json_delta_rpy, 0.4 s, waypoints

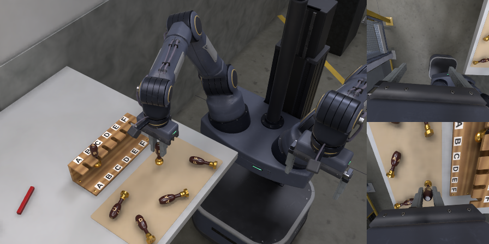R 512 -115 936, 0 -1 -100, 5 -100 1, 23. L 452 306 1071, 0 0 -100, 0 -100 0, 110. Base. Camera 1102 421 1860, -56 -42 -71, -61 79 1

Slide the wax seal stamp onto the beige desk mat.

{"right": {"position": {"x": 0.0, "y": 4.4, "z": -24.3}, "rotation": {"roll": 0.2, "pitch": -0.1, "yaw": -0.1}, "grip": 0.00}, "left": {"position": {"x": -0.1, "y": -0.2, "z": 0.1}, "rotation": {"roll": 0.0, "pitch": 0.1, "yaw": 0.0}}}
